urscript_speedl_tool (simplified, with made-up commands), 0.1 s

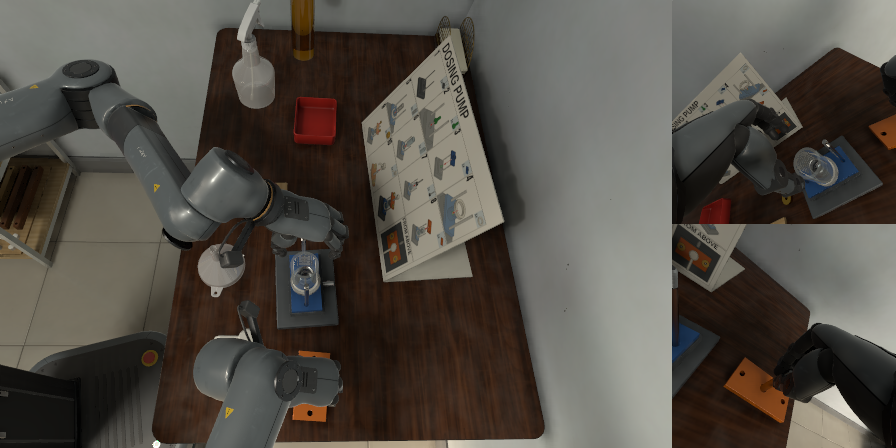R 5 751 87, 0 100 -1, 100 0 -5, 0, tips 18 38 123, 24 52 124, 6 56 126, -13 49 121. L -12 653 281, 0 100 1, -100 0 -10, 68, tips 17 -5 123, 27 -89 125, 6 -89 125, -16 -89 121. Camera 844, 5 89 45, 100 -5 0

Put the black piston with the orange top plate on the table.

right: speedl(in_tool([-0.002, -0.003, 0.018, 0.00, 0.00, 0.00]), a=5)
right: rq_move(255)
right: set_thumb([-0.005, -0.090, 0.030])
right: set_index([0.005, 0.040, 0.014])
right: set_middle([0.000, 0.064, 0.030])
right: set_ring([0.000, 0.000, 0.000])
left: speedl(in_tool([0.002, 0.001, 0.014, 0.00, 0.00, 0.00]), a=5)
left: rq_move(73)
left: set_thumb([0.000, 0.000, 0.000])
left: set_index([0.000, 0.000, 0.000])
left: set_middle([0.000, 0.000, 0.000])
left: set_ring([0.000, 0.000, 0.000])
